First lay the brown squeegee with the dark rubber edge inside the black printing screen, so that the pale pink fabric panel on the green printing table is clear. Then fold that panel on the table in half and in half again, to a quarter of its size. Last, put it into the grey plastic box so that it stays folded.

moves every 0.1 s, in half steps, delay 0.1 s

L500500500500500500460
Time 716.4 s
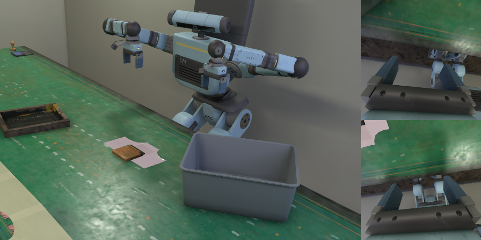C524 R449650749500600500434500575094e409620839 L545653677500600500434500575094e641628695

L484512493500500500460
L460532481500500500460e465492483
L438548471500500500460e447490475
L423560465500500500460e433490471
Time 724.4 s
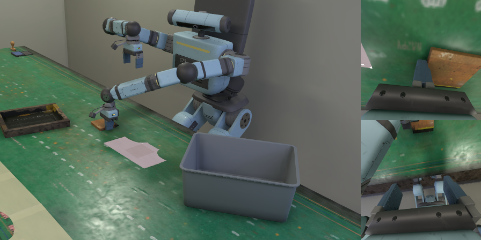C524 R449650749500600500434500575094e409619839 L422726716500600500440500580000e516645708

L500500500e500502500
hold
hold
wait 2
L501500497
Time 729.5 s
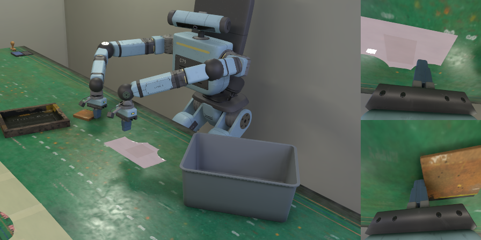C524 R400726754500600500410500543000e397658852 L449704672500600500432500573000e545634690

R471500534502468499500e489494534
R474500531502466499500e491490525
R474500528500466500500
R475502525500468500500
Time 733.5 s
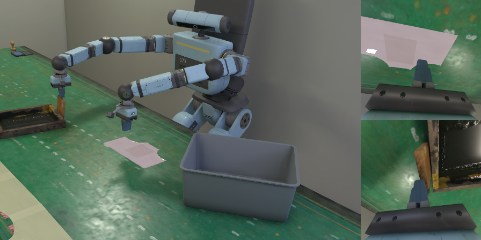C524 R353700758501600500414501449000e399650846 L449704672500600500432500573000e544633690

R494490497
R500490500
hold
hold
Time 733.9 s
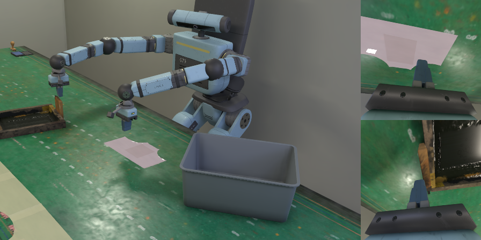C524 R351698757500600500414501449000e401649843 L449704672500600500432500573000e544633690

hold
R500500475500500500540
R498500455500500500540
R501518465500500500540
R500540488498500501540e508514486 L501500497e500500500
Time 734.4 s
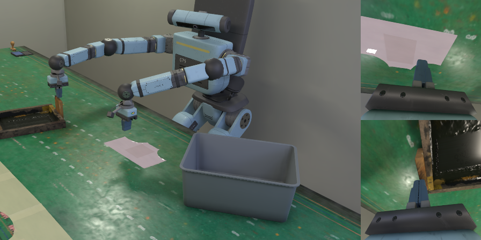C524 R351698752501600500414501449010e405650835 L449704672500600500432500573000e544633690

R497546502498500501524 Le498496501
R497538504 L501498502
R502522499
R502508499
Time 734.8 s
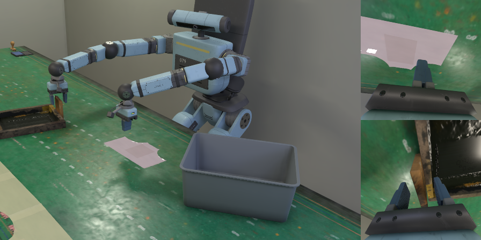C524 R351707750500600500414500449056e406654834 L449704672500600500432500573000e544633690

hold
hold
R500500500500498500460
R500500500500498500460
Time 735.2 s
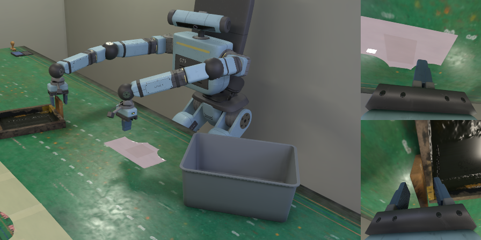C524 R351708750500600500414500449056e406654834 L449704672500600500432500573000e544633690

R500500500500500500460
R500498500500502500460
R500498500500500500478
R500500500
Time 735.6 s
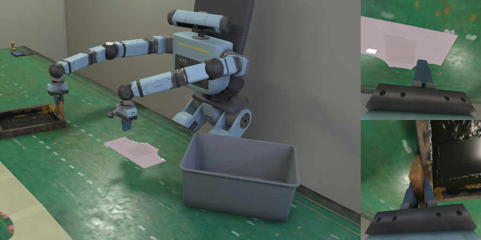C524 R351708750500600500414500449016e406654834 L449704672500600500432500573000e544633690

hold
hold
R501470502
R501440502
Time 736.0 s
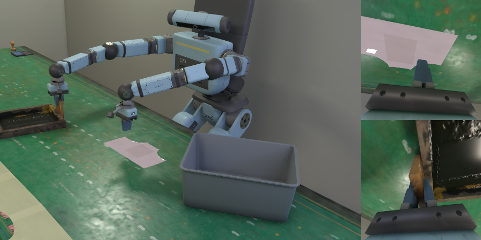C524 R351708750500600500414500448016e406654834 L449704672500600500432500573000e544633690

R495432498497500506500 L500500500
R485444494493500513500
R469472490488500520500
R457502485483500528500
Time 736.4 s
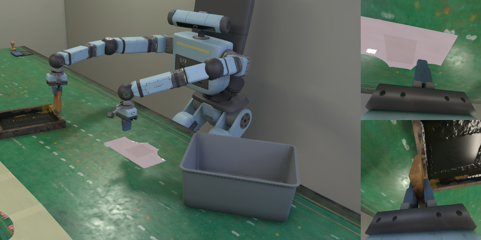C524 R348694750493600496415492449016e404648836 L449704672500600500432500573000e544633690

R454516482482500529500e490502515 L500500500
R454518482482500529500
R452516483481500531500
R452518483481500531500
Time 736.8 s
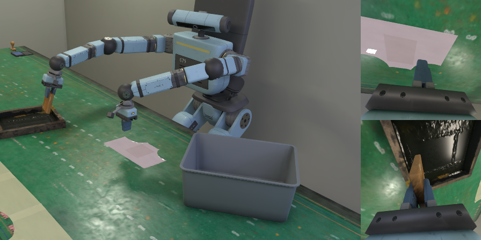C524 R338698746472594483419467452016e403648839 L449704672500600500432500573000e544633690

R452518483481500531500
R452518483481500531500
R454518482481500531500
R454518482483500530500
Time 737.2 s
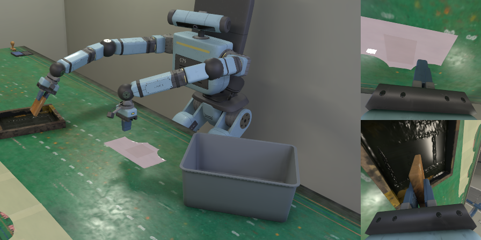C524 R327701742451582470430442458016e401652841 L449704672500600500432500573000e544633690

R455526482483500530500
R460536481482500529500e512530480
R469542485486500524500
R477540488489500518500
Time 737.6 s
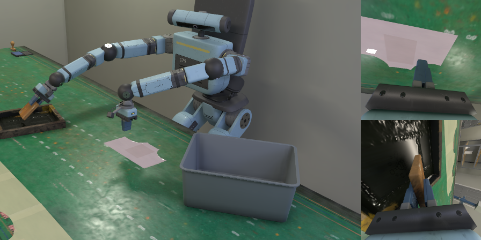C524 R318708738435565461444424467016e403658838 L449704672500600500432500573000e544633690

R488532491492500511500
R493518495497500506500
R496508497
R499502498499500503500
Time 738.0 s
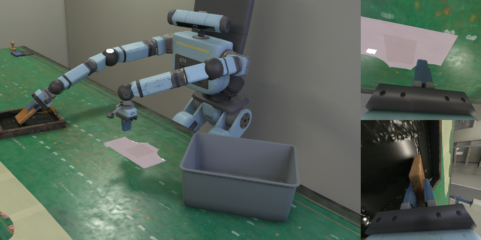C524 R315714737430558458450419470016e406664834 L449705672500600500432500573000e544633690

hold
hold
R498498501500500500540
R498498501500500500540
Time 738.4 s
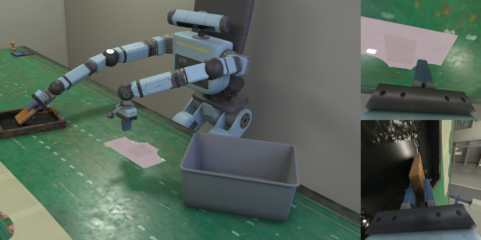C524 R315714736430557458451418470016e407665833 L449704672500600500432500573000e544633690

R500498500500500500540
R502500499500500500540
R500500500500500500540
R500500500500500500534
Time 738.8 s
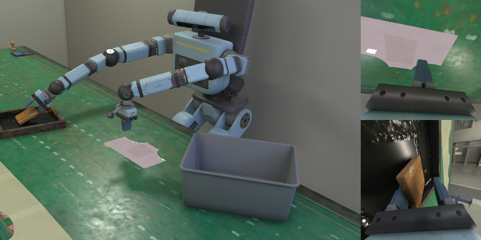C524 R315714737430557458451418470059e407665833 L449704672500600500432500573000e544633690

hold
hold
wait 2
R501500502501500497500
R508504507506500490500
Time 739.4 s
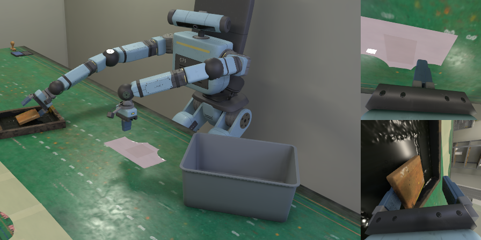C524 R315714736430557458451418470090e407665833 L449704672500600500432500573000e544633690

R516508512511500482500
R520508512513500479500
R520510512512500480500
R520510512511500482500
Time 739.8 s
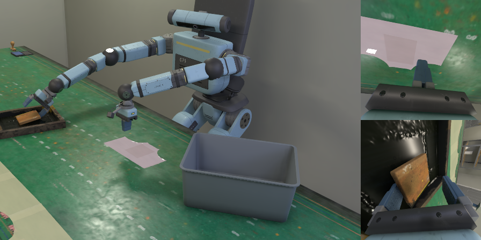C524 R317715738436566461444425466090e406664834 L449704672500600500432500573000e544633690

R521506513512500484500
R527480515510500485500
R528456517507500487500e475454533
R517464514e480466522
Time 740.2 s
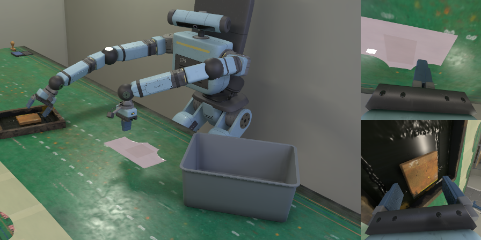C524 R323715741446578468433437460090e404661837 L449705672500600500432500573000e544633690

R507488505503500496500
R500502500
R499502498500500500500
hold
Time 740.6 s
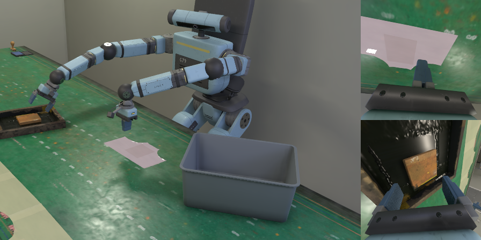C524 R325710743449581469431441458090e402657840 L449705672500600500432500573000e544633690

R500498500
R504496503501500497500 L497502502500500500539
R519476514506500490500 L482518517
R537454530513500481500 L466532537
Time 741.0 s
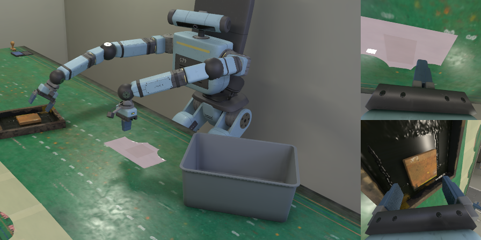C524 R326710743450581469431441458090e402657841 L449705672500600500432500573004e544633690

R546452536516500475500 L453542551
R546462536517500470500 L449548556e448526527
R546470536518500467500 L454546549e453522526
R548472540519500469500 L463534537e464518522
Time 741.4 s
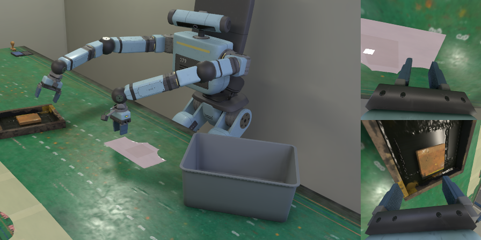C524 R335700750465591479422459453090e398650848 L439713682500600500432500573039e534638694

R549468542519500469500 L481516520
R549468539519500469500e498476508 L497504506
R546470536517500470500
R539472533517500472500
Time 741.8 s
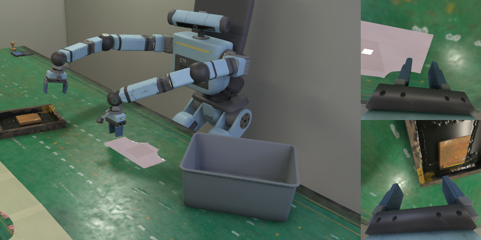C524 R345694759487599492415485449090e397645851 L435718687500600500432500573039e529641697

R523484521511500482500
R508496507 L498500501
hold
L500500500
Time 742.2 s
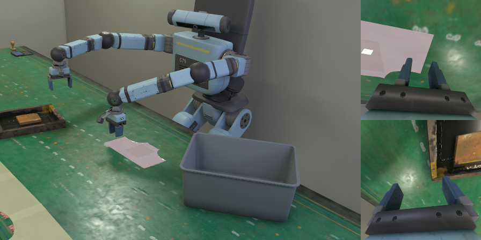C524 R351690763500600500414500449090e397643852 L435718687500600500432500573039e529641697

L502504499500498500500
L503522496
L502542495500498500500
L500542496
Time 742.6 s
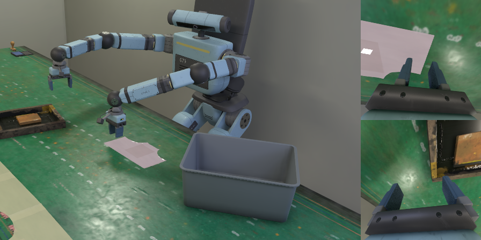C524 R351690763500600500414500449090e397643852 L435719687500600500431500573039e529642697

L499528498
L501512502
hold
hold
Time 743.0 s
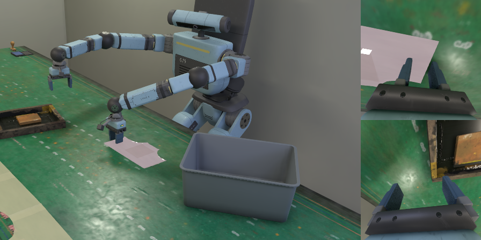C524 R351690763500600500414500448090e397643852 L435726687500600500431500572039e528646698

L499502498
hold
hold
hold
L500504500
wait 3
L501504497501500502461
hold
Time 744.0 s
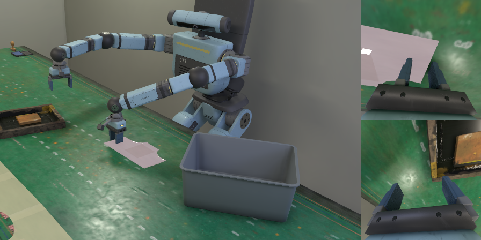C524 R351690764500600500414500449090e397643852 L435727687500600500431500572039e528646698

hold
hold
hold
hold
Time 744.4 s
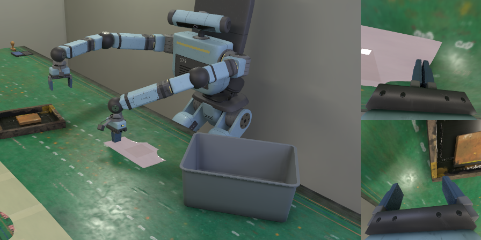C524 R351690763500600500414500449090e397643852 L435727686500600500431500572000e529646697

hold
L500504500
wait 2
L500496500
L500490500
L500490500
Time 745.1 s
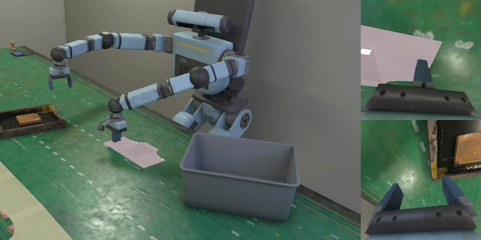C524 R351690763500600500414500449090e397643852 L435726686499600500431500572000e529646697

hold
hold
hold
L498488501500500500540
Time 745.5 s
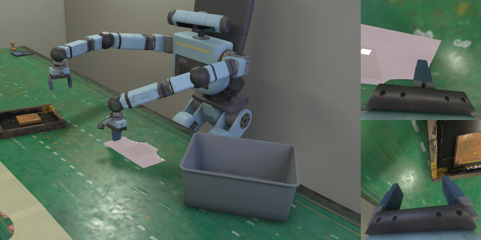C524 R351690763500600500414500449090e397643852 L435725686499600500431499572000e529646697

L497476504500500500540
L499480503500500500540
L498494501500500500531
hold
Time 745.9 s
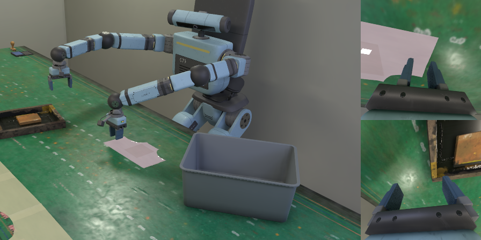C524 R351690764500600500414500449090e397643852 L435721686499600500431500572043e530644697

hold
hold
hold
L500514500499502498500
L500526500499504498500
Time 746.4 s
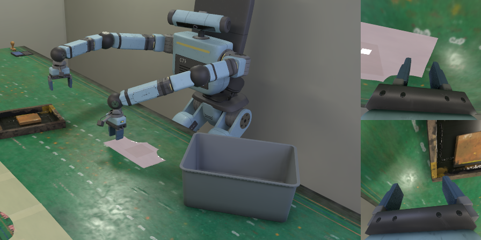C524 R351690763500600500414500449090e397643852 L435722686499600500431500572043e530644697

L500526500499504498500
L502516499499504498500
L500508500
hold
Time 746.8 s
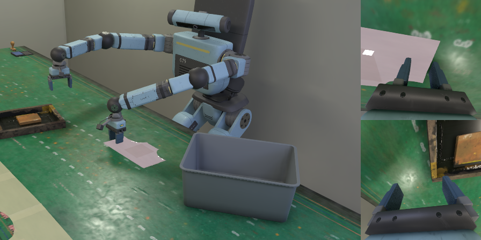C524 R351690763500600500414500449090e397643852 L435727686501600499433501575043e528647697

hold
hold
hold
L500504500
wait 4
L502506499502500499481
hold
hold
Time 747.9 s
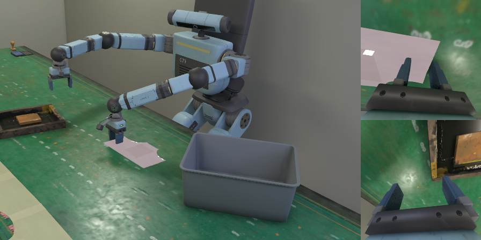C524 R351690764500600500414500449090e397643852 L435727686501600499433501574042e528647698

L499506503501500502497
hold
hold
hold
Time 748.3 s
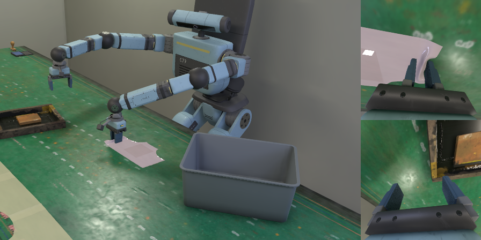C524 R351690763500600500414500449090e397643852 L435727686501600499433501574022e529647697

hold
L501506502502500499490
L502506499502500499490
L500506500500500500494
L500506500500500500494
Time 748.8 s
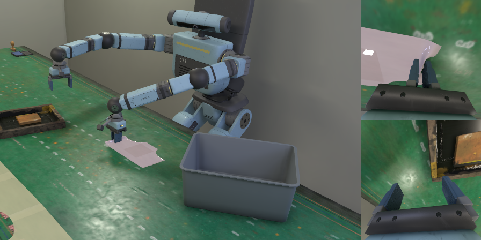C524 R351690764500600500414500449090e397643852 L435727686501600499433501574012e529647697

L500506500502500499494
hold
L499506503500500500495
hold
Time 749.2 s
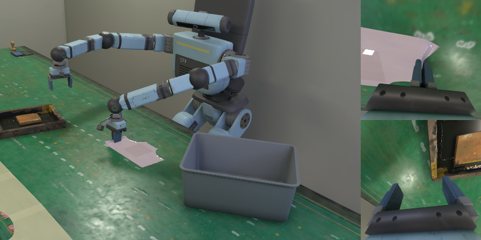C524 R351690763500600500414500448090e397643852 L435727686501600499433501574003e529647697

hold
L499504503
L499502503
hold
R500500500
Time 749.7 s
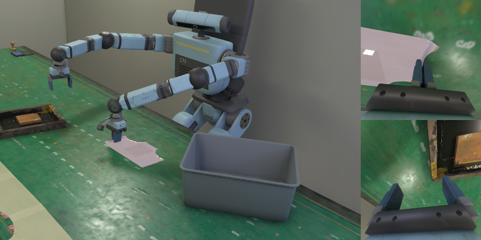C524 R351690763500600500414500449090e397643852 L435727686501600499433502574002e529647697

hold
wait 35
L506476494507500505500
L513450486513500511500
L522434474514500513500e551470472
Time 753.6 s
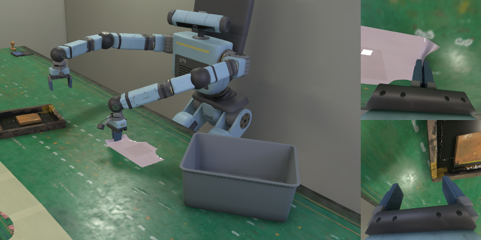C524 R351690763500600500414500448090e397643852 L436723685499600503433497574002e530647696

L528434468514500513500
L536442462514500513500
L542452456513500511500
L545462450512500509500
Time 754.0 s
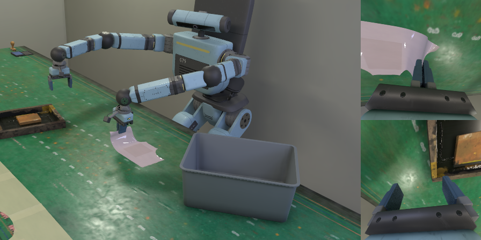C524 R351690764500600500414500449090e397643852 L443709677489599513434483573002e543642689

L549470448510500510500e555498476
L551480444510500510500e557498479
L551488444512500509500
L553496443512500509500
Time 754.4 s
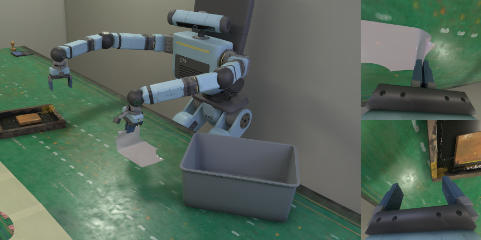C524 R351690763500600500414500449090e397643852 L454703665481596521436472571002e556641684

L553506443510500510500
L551516444510500510500
L550522447513500511500e538528490
L548534450513500511500e533528493
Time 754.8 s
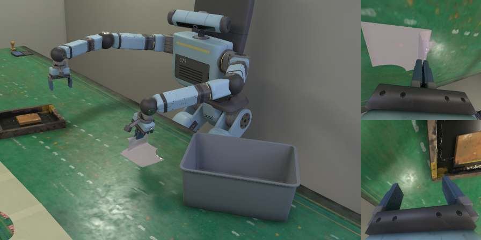C524 R351690763500600500414500449090e397643852 L464705654475593528438462569002e567647681

L544542452513500511500e525534495
L537554459513500511500
L528560468513500511500
L521558477510500510500
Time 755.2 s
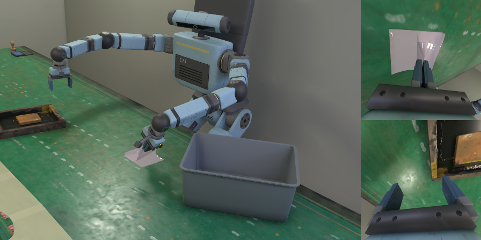C524 R351690763500600500414500449090e397643852 L475716643466586539443449564002e572654679

L515548485509498509500
L508528493506498506500
hold
hold
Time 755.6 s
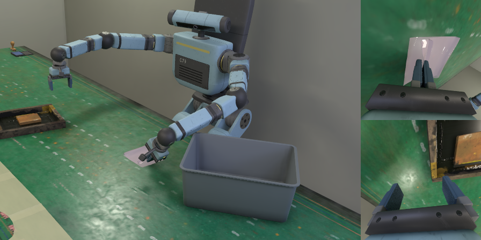C524 R351690763500600500414500448090e397643852 L478724640461581543445442560002e573663680

hold
hold
L500498500500500500534
L503492496499500498500
L515482485490500490500
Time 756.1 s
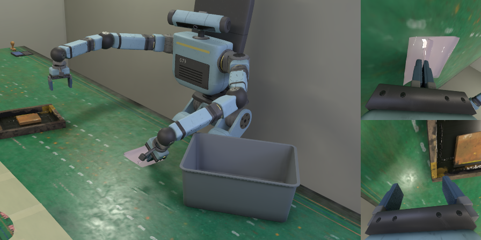C524 R351690763500600500414500449090e397643852 L478724640461582543445442560008e573663680

L523474476478500480500e502456495
L519464480473502476500
L508458493473502476500
L492462511473500476500
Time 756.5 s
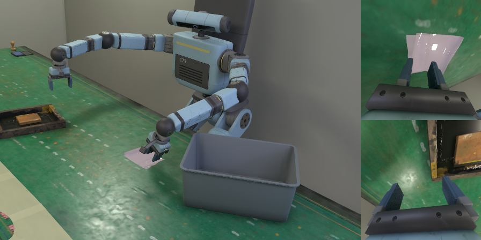C524 R351690764500600500414500449090e397643852 L481717636474592529439461569036e574655679

L476470532476498477500
L459488557479498479500e470462508
L446504576484500484500e456466511
L440510582486500487500
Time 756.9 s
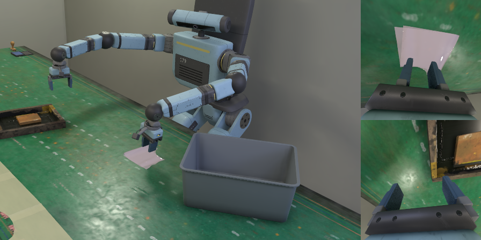C524 R351690763500600500414500448090e397643852 L475712646490599512433484573036e570645680

L443510578486498487500
L454510565487498489500
L466506549491500491500
L482502529
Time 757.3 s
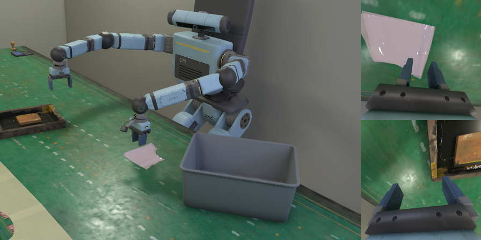C524 R351690763500600500414500448090e397643852 L464715661499600501432498573036e559641683

hold
hold
hold
L505522497500498500500e500502500
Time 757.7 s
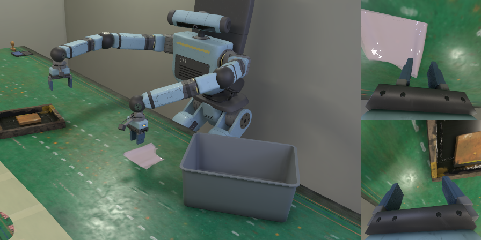C524 R351690764500600500414500449090e397643852 L462715664500600501432499573036e556641684

L509542495
L508548493500498500500
L504542495
L502530499
